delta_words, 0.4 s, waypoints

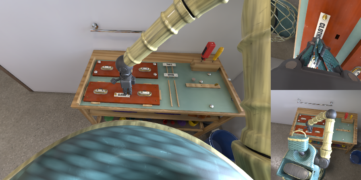R -49 625 419, 1 100 -1, 6 1 100, 6. Base. Camera 700, 0 82 57, 100 0 0

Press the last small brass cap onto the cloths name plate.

R down 7 tipaway 0 close 6 B500500500
